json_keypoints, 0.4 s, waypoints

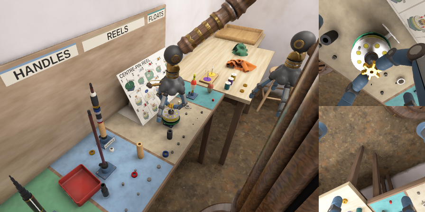R 505 7 185, 0 0 -100, 0 100 0, 195, tips 0 -110 179, 109 0 179, 0 109 179, -109 0 179. L 381 492 115, 0 0 -100, 25 97 0, 25, tips 0 22 162, 116 0 177, 0 -23 162, -116 0 177. Base. Camera -391 301 764, 74 24 -63, 31 -95 0
{"right": {"points": [505.6, 7.2, 304.9, 505.4, -100.6, 185.1, 505.5, 114.8, 184.7], "thumb": [0.0, -109.6, 178.9], "index": [109.4, 0.0, 179.0], "middle": [0.0, 109.4, 179.0], "ring": [-109.4, 0.0, 179.0]}, "left": {"points": [381.4, 492.1, 235.3, 386.8, 513.8, 115.2, 375.4, 469.8, 115.3], "thumb": [0.0, 22.1, 162.1], "index": [115.6, -0.2, 177.5], "middle": [-0.1, -22.9, 162.1], "ring": [-116.2, 0.1, 176.6]}, "base": [0.0, 0.0, 0.000]}

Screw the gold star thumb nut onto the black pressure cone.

{"left": {"points": [381.6, 491.6, 222.8, 385.2, 506.3, 102.8, 377.5, 476.6, 102.8], "thumb": [0.0, 18.3, 159.5], "index": [115.5, -0.2, 177.5], "middle": [-0.1, -16.7, 157.6], "ring": [-115.8, 0.1, 176.8]}}
